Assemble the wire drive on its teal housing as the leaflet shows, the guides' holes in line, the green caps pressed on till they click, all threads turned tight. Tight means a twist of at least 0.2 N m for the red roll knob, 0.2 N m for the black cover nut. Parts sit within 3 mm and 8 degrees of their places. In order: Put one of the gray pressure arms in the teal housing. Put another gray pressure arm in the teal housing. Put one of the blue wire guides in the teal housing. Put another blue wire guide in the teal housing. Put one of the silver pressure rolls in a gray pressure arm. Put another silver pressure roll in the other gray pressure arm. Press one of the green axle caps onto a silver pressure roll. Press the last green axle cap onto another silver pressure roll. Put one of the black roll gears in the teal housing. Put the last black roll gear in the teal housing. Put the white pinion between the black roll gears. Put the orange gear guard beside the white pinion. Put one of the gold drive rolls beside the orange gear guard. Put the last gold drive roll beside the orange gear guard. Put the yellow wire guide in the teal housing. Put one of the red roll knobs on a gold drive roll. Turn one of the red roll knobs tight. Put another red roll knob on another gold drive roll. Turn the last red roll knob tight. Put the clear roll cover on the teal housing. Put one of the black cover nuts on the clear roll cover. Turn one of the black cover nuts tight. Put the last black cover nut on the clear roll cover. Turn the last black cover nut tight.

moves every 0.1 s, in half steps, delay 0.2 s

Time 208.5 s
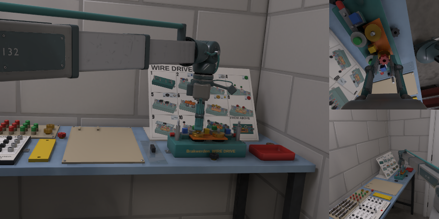C511 R533560510500600500493500400030e517504491

R500500500500408500500
R500500500500450500500
hold
hold
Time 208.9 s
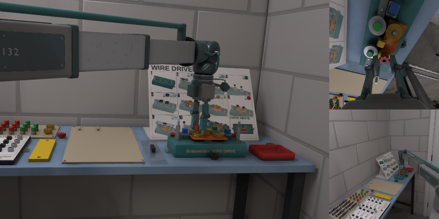C511 R533560510500600500559500419030e517504491

hold
R500500500500516500470
R500500500500536500500
R500500500500574500500
R500500500500606500500
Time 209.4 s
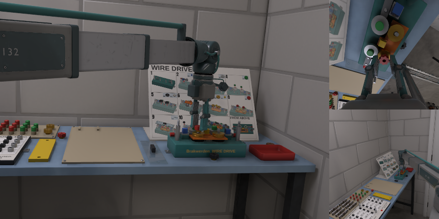C511 R533560510500600500557500418029e517504491

R500500500500628500500
R500500500500634500500
R500500500500636500500
R500500500500636500500
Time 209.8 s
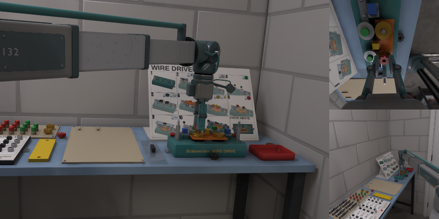C511 R533560510500600500500500400023e517504491

R500500500500638500500
R500500500500638500500
R500500500500638500500
R500500500500638500500
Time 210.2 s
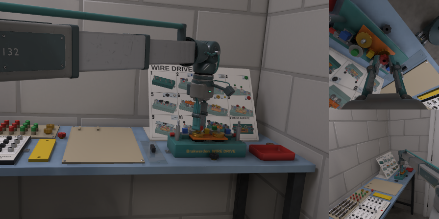C511 R533560510500600500428500431023e517504491

R500500500500638500500
R500500500500636500500
R501500502500636500500
R501500502500636500500
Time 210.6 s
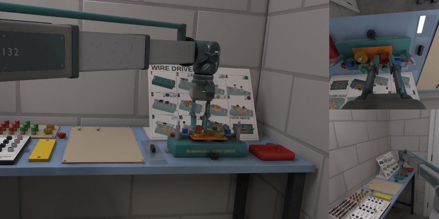C511 R533561510500600500400500495023e517504491

R501500502500638500500
R501500502500638500500
R501500502500638500500
R501500502500638500500
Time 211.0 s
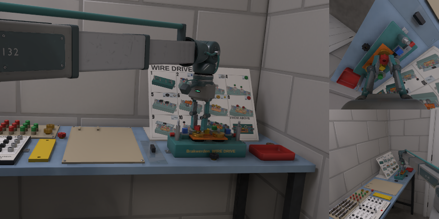C511 R533561510500600500427500568023e517504491

R500500500500638500500
R500500500500638500500
R500500500500636500500
R500500500500636500500
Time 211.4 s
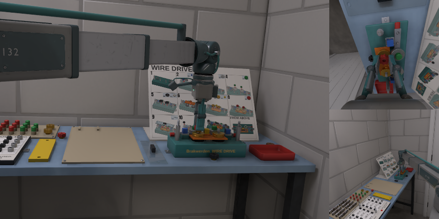C511 R533561510500600500499500600023e517504491

R500500500500636500500
R500500500500638500500
R500500500500638500500
R500500500500638500500
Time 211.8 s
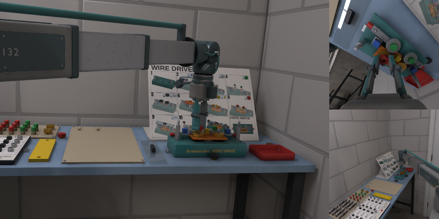C511 R533561510500600500571500570023e517504491

R500500500500638500500
R500500500500630500500
R500500500500592500500
R500500500500548500500
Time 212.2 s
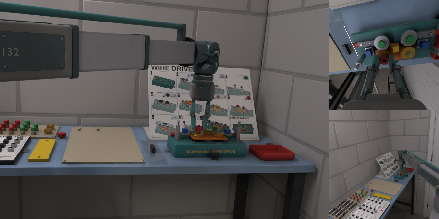C511 R533561510500600500599500486023e517504491

R500500500500516500500
hold
hold
R500500500500484500510
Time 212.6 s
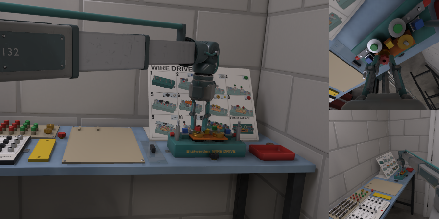C511 R533561510500600500590500457023e517504491

R500500500500464500506
R500500500500426500500
R500500500500396500500
R500500500500374500500
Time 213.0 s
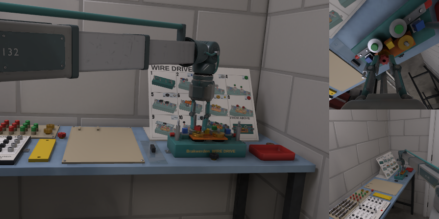C511 R533561510500600500593500464027e517504491

R500500500500366500500
R500500500500364500500
R500500500500362500500
R500500500500362500500
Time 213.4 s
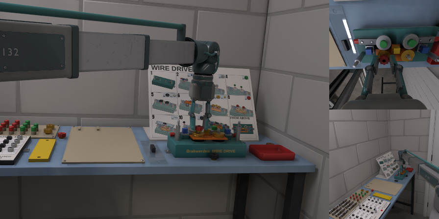C511 R533561510500600500596500529029e517504491

R500500500498362501500
R500500500498362501500
R500500500500364500500
R500500500500364500500
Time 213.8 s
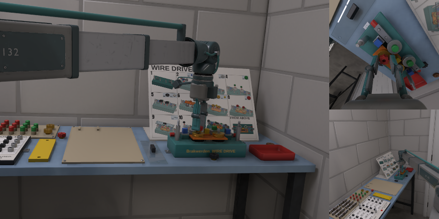C511 R533561510500600500545500589029e517504491

R500500500500364500500
R500500500500362500500
R500500500500362500500
R500500500500362500500
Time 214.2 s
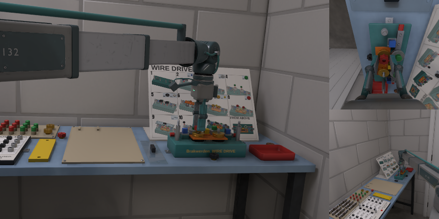C511 R533561510500600500467500594029e517504491

R500500500500362500500
R500500500500362500500
R500500500500362500500
R500500500500364500500
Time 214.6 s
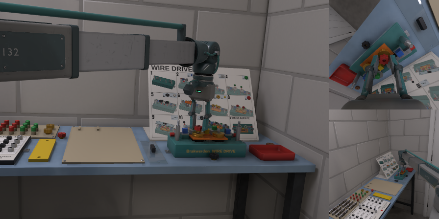C511 R533561510500600500405500531029e517504491

R500500500500364500500
R500500500500364500500
R500500500500362500500
R500500500500362500500
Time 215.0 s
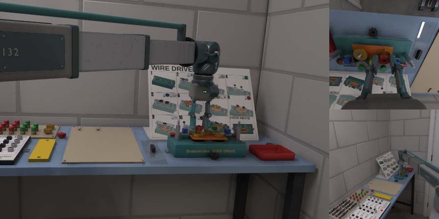C511 R533561510500600500407500462029e517504491

R500500500500362500500
R500500500500362500500
R500500500500364500500
R500500500500364500500
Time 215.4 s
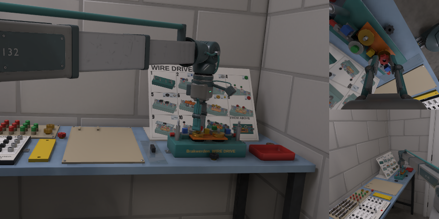C511 R533561510500600500473500404029e517504491

R500500500500370500500
R500500500500406500500
hold
hold
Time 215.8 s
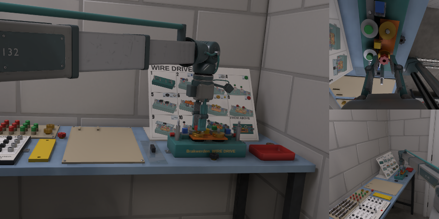C511 R533561510500600500549500413029e517504491

hold
hold
R500500500500516500471
R500500500500536500500
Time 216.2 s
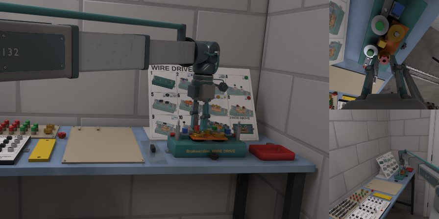C511 R533561510500600500560500420029e517504491

R500500500500572500500
R500500500500604500500
R500500500500626500500
R500500500500636500500
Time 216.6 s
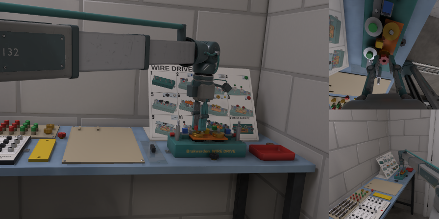C511 R533561510500600500538500407023e517504491

R500500500500638500500
R500500500500638500500
R500500500500636500500
R500500500500636500500
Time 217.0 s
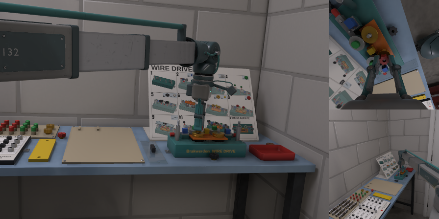C511 R533561510500600500452500412023e517504491

R500500500500638500500
R500500500500638500500
R500500500500638500500
R500500500500636500500
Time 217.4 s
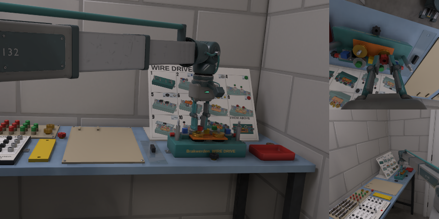C511 R533561510500600500407500464023e517504491

R501500502500638500500
R501500502500638500500
R501500502500638500500
R501500502500636500500
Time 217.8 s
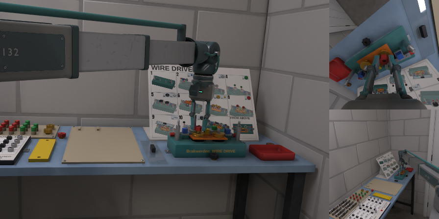C511 R533561510500600500410500543023e517504491

R501500502500636500500
R501500502500638500500
R501500502500638500500
R500500500500638500500
